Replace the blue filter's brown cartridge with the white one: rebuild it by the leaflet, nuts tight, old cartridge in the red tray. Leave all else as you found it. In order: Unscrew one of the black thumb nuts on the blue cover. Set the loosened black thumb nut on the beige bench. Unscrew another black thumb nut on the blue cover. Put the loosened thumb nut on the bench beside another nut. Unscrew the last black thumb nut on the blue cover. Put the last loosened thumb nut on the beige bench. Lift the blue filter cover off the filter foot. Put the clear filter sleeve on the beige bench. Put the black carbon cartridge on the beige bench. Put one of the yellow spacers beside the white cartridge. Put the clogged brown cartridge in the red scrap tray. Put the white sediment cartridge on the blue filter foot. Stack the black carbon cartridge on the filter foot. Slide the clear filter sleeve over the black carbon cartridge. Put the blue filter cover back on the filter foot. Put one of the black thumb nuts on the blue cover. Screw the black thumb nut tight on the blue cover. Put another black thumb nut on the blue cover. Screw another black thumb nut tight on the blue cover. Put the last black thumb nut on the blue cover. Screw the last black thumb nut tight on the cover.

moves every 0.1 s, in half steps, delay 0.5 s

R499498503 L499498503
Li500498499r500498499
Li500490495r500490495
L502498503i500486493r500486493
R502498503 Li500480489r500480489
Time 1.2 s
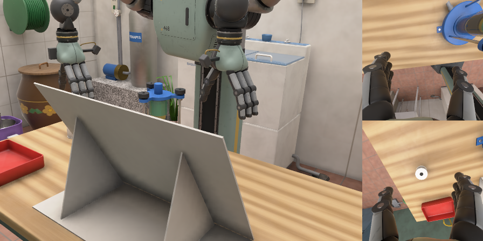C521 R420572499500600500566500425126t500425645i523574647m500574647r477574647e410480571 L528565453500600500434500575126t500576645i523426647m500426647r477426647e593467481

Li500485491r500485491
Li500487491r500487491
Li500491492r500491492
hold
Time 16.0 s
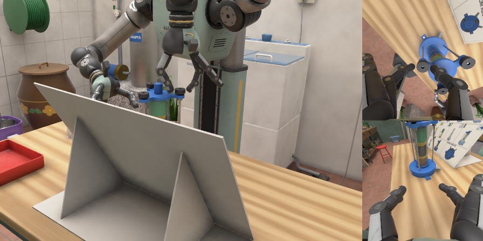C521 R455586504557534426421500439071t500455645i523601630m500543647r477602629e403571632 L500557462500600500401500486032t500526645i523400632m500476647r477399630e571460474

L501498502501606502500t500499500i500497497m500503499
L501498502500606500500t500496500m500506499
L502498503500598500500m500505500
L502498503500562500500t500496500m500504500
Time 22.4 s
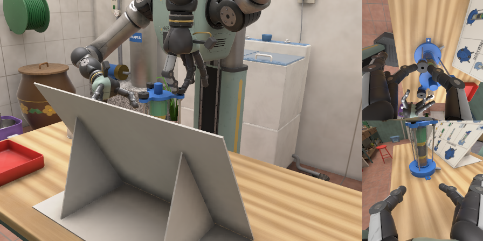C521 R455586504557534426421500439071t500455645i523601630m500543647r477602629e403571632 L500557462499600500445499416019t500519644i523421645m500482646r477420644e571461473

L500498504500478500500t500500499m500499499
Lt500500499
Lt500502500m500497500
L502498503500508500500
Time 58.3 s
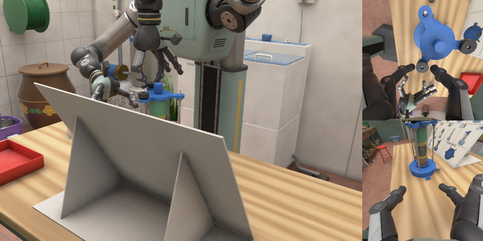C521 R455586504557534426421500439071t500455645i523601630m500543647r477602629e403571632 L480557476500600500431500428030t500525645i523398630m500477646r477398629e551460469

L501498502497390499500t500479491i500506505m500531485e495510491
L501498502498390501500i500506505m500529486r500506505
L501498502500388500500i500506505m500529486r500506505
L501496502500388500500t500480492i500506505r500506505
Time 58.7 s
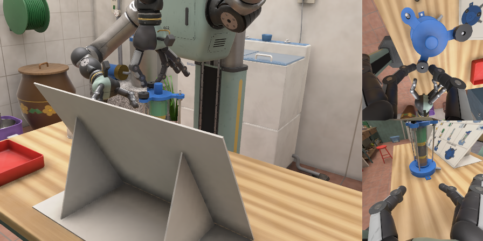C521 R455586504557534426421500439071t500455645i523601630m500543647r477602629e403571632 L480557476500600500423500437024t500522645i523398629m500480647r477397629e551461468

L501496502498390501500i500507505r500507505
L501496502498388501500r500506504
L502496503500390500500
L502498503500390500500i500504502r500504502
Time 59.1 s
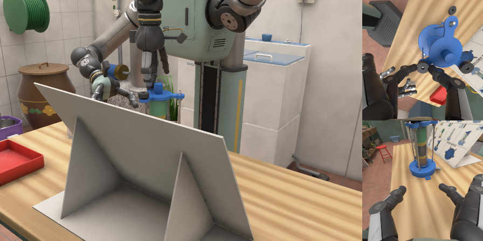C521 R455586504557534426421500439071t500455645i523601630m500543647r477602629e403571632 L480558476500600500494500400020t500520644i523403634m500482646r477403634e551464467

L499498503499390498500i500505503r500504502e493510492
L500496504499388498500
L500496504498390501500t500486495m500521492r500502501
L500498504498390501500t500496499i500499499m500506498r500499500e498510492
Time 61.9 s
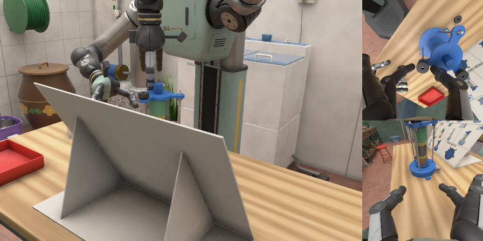C521 R455586504557534426421500439071t500455645i523601630m500543647r477602629e403571632 L480557476500600500496500400032t500526645i523398629m500476647r477398629e551462468

L501498502500510500500t500496500m500504500
L501500502500452500500t500498499m500505498r500500501
L501500502500408500500t500492497i500503503m500516494r500503503
L501498502500392500500t500485494i500505505m500526488r500506505e498514488
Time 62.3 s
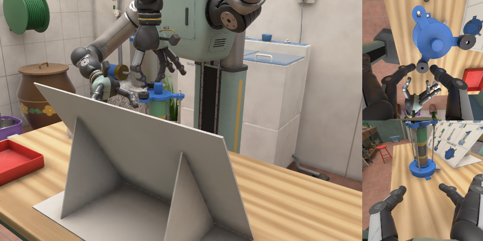C521 R455586504557534426421500439071t500455645i523601630m500543647r477602629e403571632 L480557476500600500424500435028t500524645i523398629m500478647r477398629e551460469

L501498502498390501500t500481492i500506505m500530485r500506505
L501498502498388501500t500480492i500506505m500530485r500506505
L501496502500388500500i500506505r500506505
L501498502500388500500i500507505m500529486r500507505e497514490
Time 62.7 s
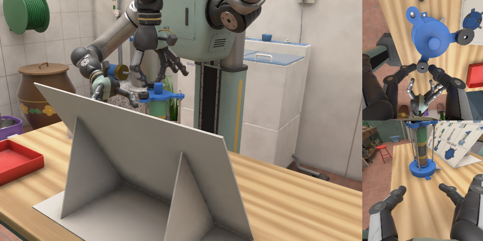C521 R455586504557534426421500439071t500455645i523601630m500543647r477602629e403571632 L480557476500600500429500430023t500521644i523398629m500481647r477397629e551460470

L501498502497390499500r500507505
L501496502497390499500i500505504r500507504
L501498502500390500500t500481492i500506503r500506504e498512492
L501498502500390500500
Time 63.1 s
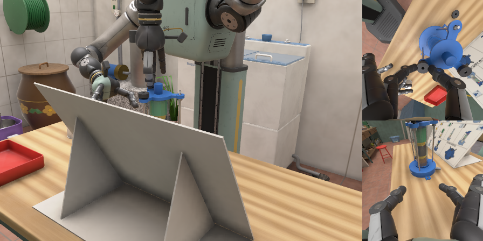C521 R455586504557534426421500439071t500455645i523601630m500543647r477602629e403571632 L480557477500600500505500400019t500520644i523404635m500483646r477404635e551462468

L502498503498390501500t500482493i500504502m500528487r500505503
L502498503498388501500i500505503r500502501e496512493
L500498504500390500500t500487495i500504502m500520492
L500498504500390500500t500496499i500501500m500506498r500498499
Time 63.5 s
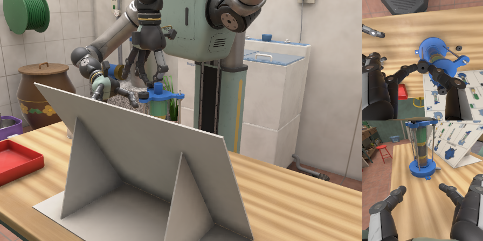C521 R455586504557534426421500439071t500455645i523601630m500543647r477602629e403571632 L480557476501600500577499436019t500520644i523410640m500483646r477412640e551464467

L500496504500398500500t500501500i500497498m500499500e494510494
L500498504500440500500
L499498503500490500500t500501500
L499498503500548500500t500501500m500500499
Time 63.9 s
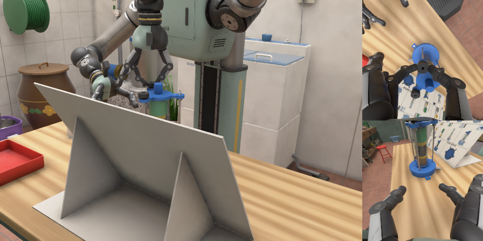C521 R455586504557534426421500439071t500455645i523601630m500543647r477602629e403571632 L480557476500600500599500513019t500520644i523417643m500483646r477417643e551466465

L499498503500590500500t500503500m500498500
L501498502500608500500m500497500e496494505
L503498501500612500500t500503499
L503500501500612500500m500499500
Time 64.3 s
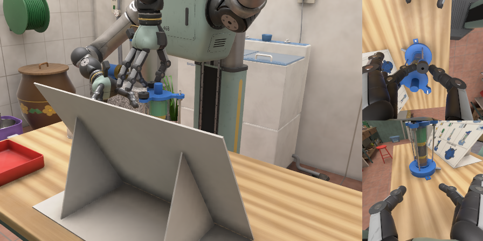C521 R455586504557534426421500439071t500455645i523601630m500543647r477602629e403571632 L480557476500600500576500565024t500522644i523416642m500480646r477415642e551468464

L501498502500610500500t500501500i500495497m500498500r500495497e496492505
L502498503502612499500i500489493r500490493
L501498502502610499500t500500501i500488492
L501498502500610500500i500489492r500493494
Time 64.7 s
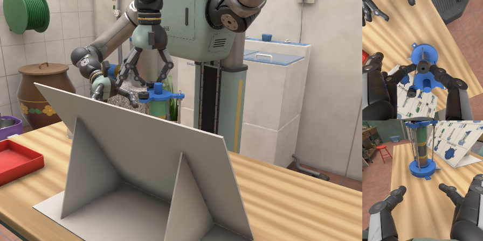C521 R455586504557534426421500439071t500455645i523601630m500543647r477602629e403571632 L480557477500600500600500505028t500525645i523415642m500479646r477415642e551466465

L501498502501610502500i500492494r500491493e497494504
L501500502500612500500i500494495m500499500r500492494
L501500502500610500500
L501498502500610500500r500498498e497492506
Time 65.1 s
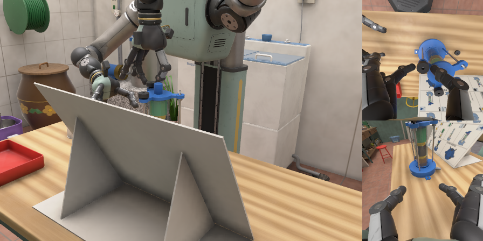C521 R455586504557534426421500439071t500455645i523601630m500543647r477602629e403571632 L480557476501600500571500429031t500526644i523408638m500477646r477409638e551465466

L501496502502610499500t500498500m500501500
L501498502502612499500t500495500m500504500
L501498502501600502500
L502498503501560502500t500496500m500504500
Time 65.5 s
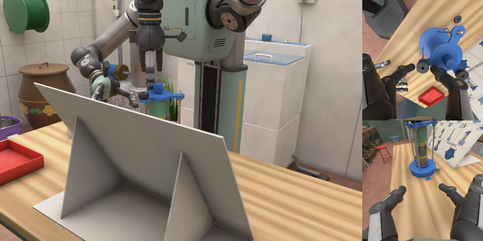C521 R455586504557534426421500439071t500455645i523601630m500543647r477602629e403571632 L480557476500600500495500400032t500526645i523398630m500476646r477398630e551462468

L502498503500510500500t500496500m500504500e497504495
L501500502500452500500t500500501m500501500e495510491
L501500502498408501500t500492497i500499499m500512496r500499499
L501498502497390499500t500485494i500502502m500523490r500502502e497512490
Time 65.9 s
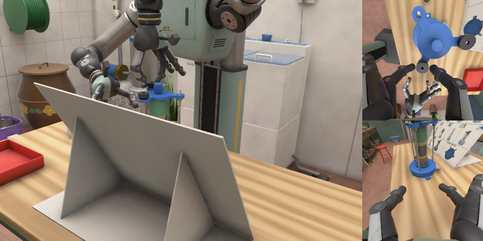C521 R455586504557534426421500439071t500455645i523601630m500543647r477602629e403571632 L480557476501600500424501435028t500523645i523400631m500477646r477400631e551460470

L501498502499390498500t500479491i500505504m500530486r500505504
L501498502500388500500t500480491i500507505r500507505
L501496502498390501500t500479491i500507505r500507505
L501498502498388501500i500507505r500507505e498512492
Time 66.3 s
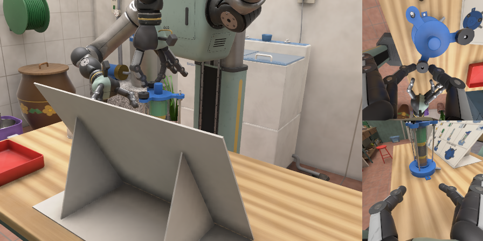C521 R455586504557534426421500439071t500455645i523601630m500543647r477602629e403571632 L480557476500600500429500429024t500521645i523400631m500479647r477400632e551460469

L501498502500388500500t500480492i500507504r500507504
L501496502500390500500i500507504r500507504
L500498504499390498500e495510491
L500498504497388499500i500506503r500505503
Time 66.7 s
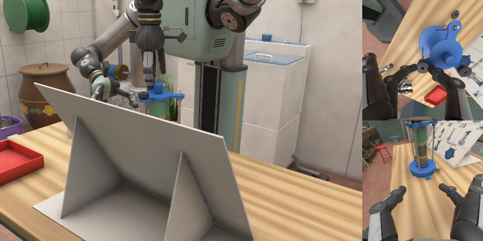C521 R455586504557534426421500439071t500455645i523601630m500543647r477602629e403571632 L480557476500600500504500400020t500520644i523406636m500482646r477406636e551462468

L499496503498390501500i500506503r500505503
L500496504498390501500t500481492m500527488e498512492
L500498504500388500500t500486495i500502501m500519493r500501500
L499498503500390500500t500496499i500498499m500506499r500498499
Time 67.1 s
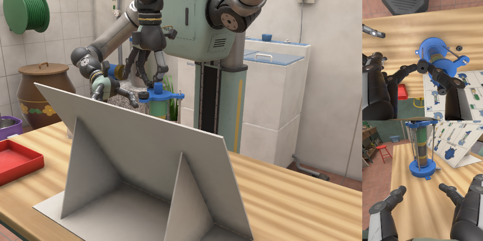C521 R455586504557534426421500439071t500455645i523601630m500543647r477602629e403571632 L480557476500600500577500436020t500520644i523414641m500482646r477414641e551464466

L499496503500400500500t500501500m500499500
L499498503500440500500i500497499
L500498504500480500500t500500499
Lt500500499m500500499
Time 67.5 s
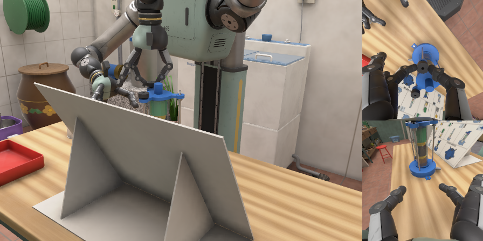C521 R455586504557534426421500439071t500455645i523601630m500543647r477602629e403571632 L480557476500600500599500513020t500520645i523420644m500482646r477419644e551466465

Lt500503500m500497500
Lt500503500
L501498502500510500500t500503500
L501500502500550500500i500494496r500494496
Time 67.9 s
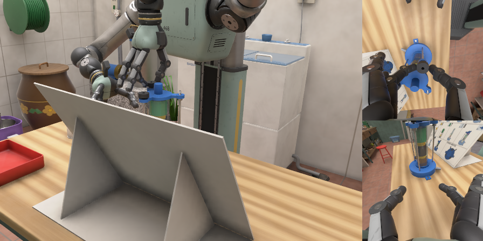C521 R455586504557534426421500439071t500455645i523601630m500543647r477602629e403571632 L480557476500600500576500565024t500522645i523417643m500480646r477417643e551467464

L501500502500590500500i500490493m500499500r500489493
L501498502500608500500i500485490m500499500r500488492
L501498502500610500500i500487491r500488491
L503498501500612500500i500491493m500499500r500490492e496492505
L503498501500612500500i500495496
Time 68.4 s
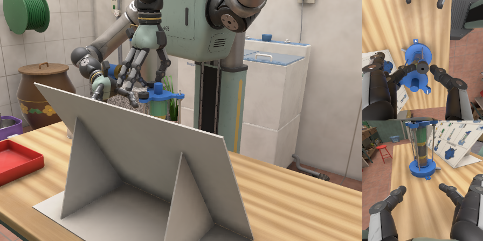C521 R455586504557534426421500439071t500455645i523601630m500543647r477602629e403571632 L480557477500600500578500563029t500525645i523417643m500478646r477417643e551467464

L501498502500610500500
L501498502502610499500i500496497
L501498502502610499500r500499499e496494505
L501498502501610502500i500499499
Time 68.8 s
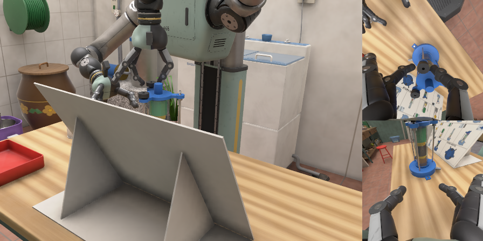C521 R455586504557534426421500439071t500455645i523601630m500543647r477602629e403571632 L480557477500600500600500495031t500526645i523402634m500477646r477405635e551464466

L501500502501610502500
L501498502500610500500
L502498503500610500500e492492507
L500498504500610500500e495502498
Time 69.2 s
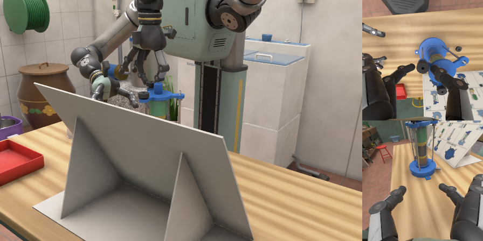C521 R455586504557534426421500439071t500455645i523601630m500543647r477602629e403571632 L480557476501600500563500422032t500526645i523399631m500476646r477398630e551462468

L501500502500612500500e497512490
L502498499500612500500t500498500m500501500
L503498501502610499500t500495500m500504500
L502498503500600500500e496494505
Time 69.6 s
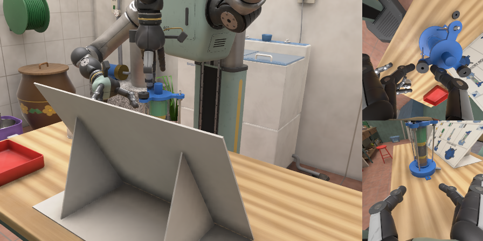C521 R455586504557534426421500439071t500455645i523601630m500543647r477602629e403571632 L480557476500600500485500401032t500526645i523398629m500476646r477398629e551460470

L500498504500560500500t500496500
L501500502500510500500t500498500m500499500
L500500500500452500500t500496499i500501501m500507498r500502502
L501498502500408500500t500492497i500506505m500513496r500506505
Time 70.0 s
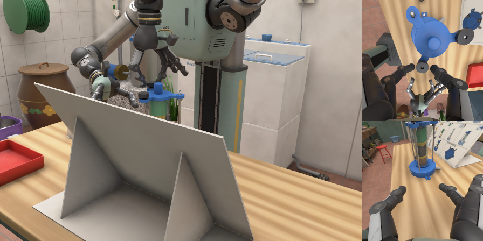C521 R455586504557534426421500439071t500455645i523601630m500543647r477602629e403571632 L480557476500600500417500444032t500526645i523398629m500476646r477398629e551460469

L501498502498392501500t500494498m500512497
L501498502498388501500t500493498i500506505m500511497r500506505e499514489
L501498502498388501500t500492497i500506505m500513495r500506505
L501498502500390500500t500491497i500506505m500514495r500507505
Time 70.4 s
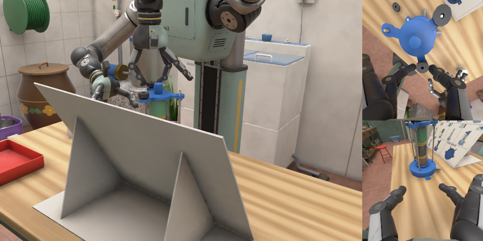C521 R455586504557534426421500439071t500455645i523601630m500543647r477602629e403571632 L480557477501600500401501486025t500522645i523398629m500478646r477398629e551459470

L501498502500390500500t500489496i500507505m500516494r500507505e495512491
L501498502499388498500r500507504
L501496502497388499500t500488496m500517494r500507504
L501496502498390501500i500503502r500506503e498512492
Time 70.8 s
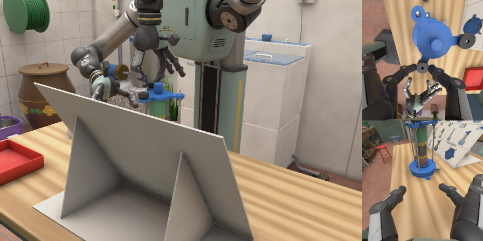C521 R455586504557534426421500439071t500455645i523601630m500543647r477602629e403571632 L480557476500600500437500422021t500520644i523403634m500481646r477403634e551461468

L501498502498390501500r500506503
L501498502500390500500r500506503
L500498504500390500500e496512493
L500498504500388500500r500504502
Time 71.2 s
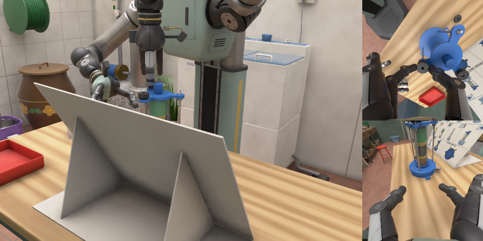C521 R455586504557534426421500439071t500455645i523601630m500543647r477602629e403571632 L480557476500600500515500401020t500520644i523410639m500482645r477411639e551463467

L501498502500390500500e497498502
L500498504497390499500t500491497m500511496
L500498504497388499500t500498499m500504499r500499500
L499498503500398500500t500501500m500499500r500498499
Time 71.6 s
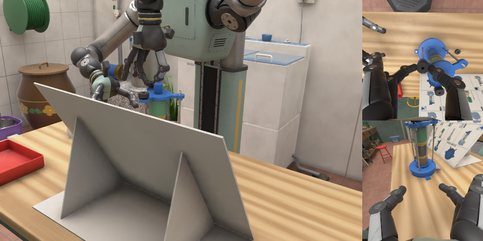C521 R455586504557534426421500439071t500455645i523601630m500543647r477602629e403571632 L480557476500600500583500444020t500520644i523413641m500482646r477418643e551465465

L499498503500440500500
L502498503500490500500t500501500m500499500
L502498503500548500500m500499500
L501498502501590502500t500503500m500497500
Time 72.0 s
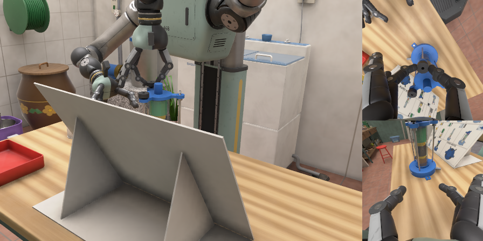C521 R455586504557534426421500439071t500455645i523601630m500543647r477602629e403571632 L480557476500600500597500523020t500520645i523413641m500482646r477422645e551466465

L501498502501608502500
L501498502500612500500t500503500e496494505
L501498502500612500500i500498499r500497499
L501500502500610500500t500501500i500492494m500499500r500488493
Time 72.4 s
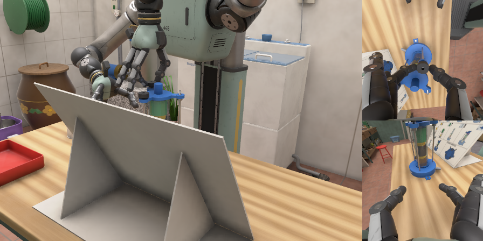C521 R455586504557534426421500439071t500455645i523601630m500543647r477602629e403571632 L480557476501600500577499563024t500522645i523413641m500480646r477420644e551466465

L501498502500610500500i500489492m500499500r500486492
L501498502502610499500m500498500r500484489e496492505
L501498502502610499500r500489492
L501500502500610500500i500496496
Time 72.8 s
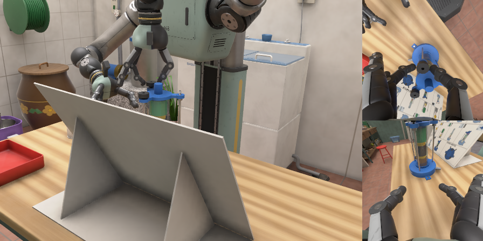C521 R455586504557534426421500439071t500455645i523601630m500543647r477602629e403571632 L480557477500600500600500494029t500525645i523413641m500478646r477420644e551464466

L501498502501612502500i500496496r500496496e497492506
L502498503500612500500r500497497
L501498502500610500500i500493493r500497497e496498500
L501498502500610500500e497510490
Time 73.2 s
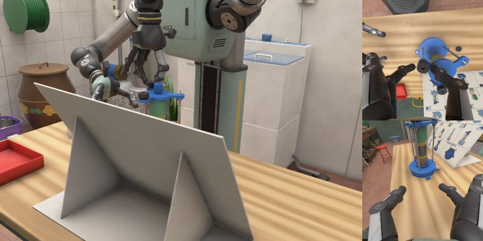C521 R455586504557534426421500439071t500455645i523601630m500543647r477602629e403571632 L480557476500600500563500422031t500526645i523405636m500477646r477405636e551462468

L501500502502610499500
L503500501500612500500t500498500i500496496m500501501
L501498502501610502500t500495500m500504501e498494505
L502496503501602502500e499504498
